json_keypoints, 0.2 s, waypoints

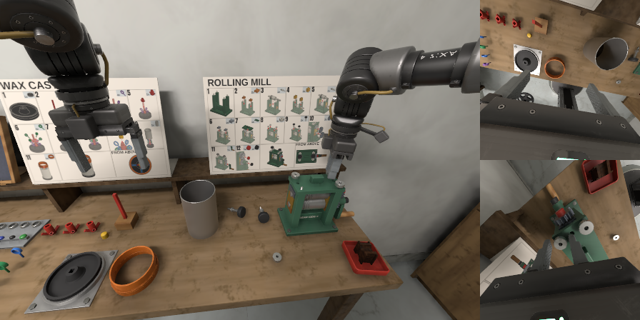R 561 -329 186, 0 0 -100, -93 37 0, 34. L 486 227 293, 0 0 -100, 0 -100 0, 110. Base. Camera 140 -9 498, 85 -8 -52, -10 -100 0
{"right": {"points": [560.5, -329.1, 305.7, 585.8, -338.9, 185.6, 535.4, -319.0, 185.7]}, "left": {"points": [485.9, 226.8, 412.8, 485.9, 161.8, 292.8, 485.9, 291.8, 292.8]}, "base": [0.0, 0.0, 0.000]}

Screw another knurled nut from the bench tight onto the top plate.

{"right": {"points": [560.7, -328.5, 306.0, 576.6, -330.5, 186.0, 544.8, -326.3, 186.0]}, "left": {"points": [486.2, 226.6, 412.8, 486.2, 161.6, 292.8, 486.1, 291.6, 292.7]}, "base": [-0.1, 0.0, 0.001]}
